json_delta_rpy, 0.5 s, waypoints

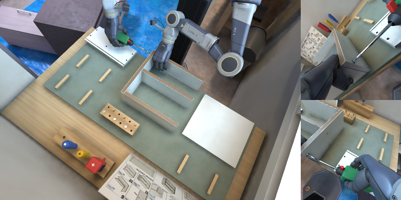R 330 -160 115, -41 30 -86, 91 6 -41, 36, tips 13 19 124, 20 70 125, 4 71 125, -13 71 122, -29 71 109. L 322 58 68, -2 18 -98, -100 2 2, 10, tips 4 -31 123, 20 -56 125, 5 -56 125, -13 -55 121, -29 -55 110. Base. Camera 786 240 840, -33 -14 -93, -55 83 7

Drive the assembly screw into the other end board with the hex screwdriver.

{"right": {"position": {"x": -2.8, "y": 8.4, "z": 2.3}, "rotation": {"roll": 0.5, "pitch": 0.3, "yaw": 0.0}, "grip": 0.23, "thumb": {"thumb_x": 7.2, "thumb_y": 30.0, "thumb_z": -9.0}, "index": {"index_x": 0.8, "index_y": -14.4, "index_z": -3.8}, "middle": {"middle_x": 1.1, "middle_y": -8.2, "middle_z": -2.1}, "ring": {"ring_x": 0.3, "ring_y": -4.7, "ring_z": -1.0}, "little": {"little_x": 1.8, "little_y": -2.4, "little_z": 0.3}}, "left": {"position": {"x": -0.9, "y": -1.9, "z": -4.5}, "rotation": {"roll": -0.1, "pitch": 0.2, "yaw": -0.5}, "grip": 0.00, "thumb": {"thumb_x": 14.1, "thumb_y": -47.2, "thumb_z": -26.8}, "index": {"index_x": 0.0, "index_y": 25.7, "index_z": -13.9}, "middle": {"middle_x": 0.2, "middle_y": 10.6, "middle_z": -4.8}, "ring": {"ring_x": 0.7, "ring_y": 4.7, "ring_z": -1.8}, "little": {"little_x": 0.7, "little_y": 1.9, "little_z": -0.7}}, "base": {"forward": 0.2, "left": 0.1, "turn_left": 0.0}}
